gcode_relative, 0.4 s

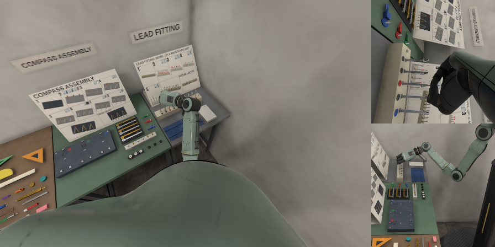R 655 272 913, 73 25 -64, -16 97 19, 0, tips 22 49 128, 26 63 130, 8 53 81, -13 50 72. Base. Head 14 56. Camera 99 18 1531, 54 14 -83, 25 -97 0

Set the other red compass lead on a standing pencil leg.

G91 G1 X-2.5 Y-0.3 Z1.9 A3.7 B-8.9 C-0.5 S0.5
